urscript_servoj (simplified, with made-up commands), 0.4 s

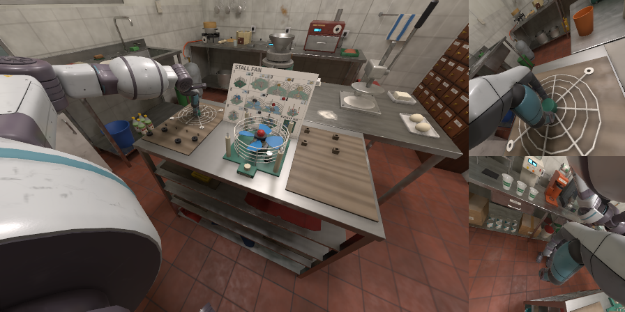R joints 166 53 -135 89 -46 116 33, 620 -439 284, 0 0 -100, -100 9 0, 36, tips 21 30 153, 30 86 155, 6 86 155. L joints -23 92 42 86 60 -55 59, 658 816 34, -1 0 -100, -66 -75 0, 17, tips 21 -31 153, 23 -84 155, 9 -54 84. Torso joints 363. Base. Head 45 45. Camera 215 58 496, 50 50 -70, 71 -71 0
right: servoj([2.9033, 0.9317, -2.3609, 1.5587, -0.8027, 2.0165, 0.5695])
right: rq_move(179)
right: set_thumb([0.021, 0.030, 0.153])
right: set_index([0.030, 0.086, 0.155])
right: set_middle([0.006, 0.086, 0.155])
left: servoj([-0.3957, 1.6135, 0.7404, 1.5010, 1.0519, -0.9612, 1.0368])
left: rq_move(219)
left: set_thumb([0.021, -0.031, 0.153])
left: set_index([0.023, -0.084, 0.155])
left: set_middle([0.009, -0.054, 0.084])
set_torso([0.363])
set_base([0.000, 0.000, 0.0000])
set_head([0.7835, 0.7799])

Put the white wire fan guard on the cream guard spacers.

right: servoj([2.9038, 0.9328, -2.3611, 1.5594, -0.8031, 2.0165, 0.5694])
left: servoj([-0.3139, 1.5916, 0.7841, 1.5189, 1.0667, -1.0690, 0.9665])
left: rq_move(250)
left: set_thumb([0.024, -0.060, 0.144])
left: set_index([0.028, -0.056, 0.145])
left: set_middle([0.009, -0.055, 0.079])
set_head([0.7814, 0.7799])
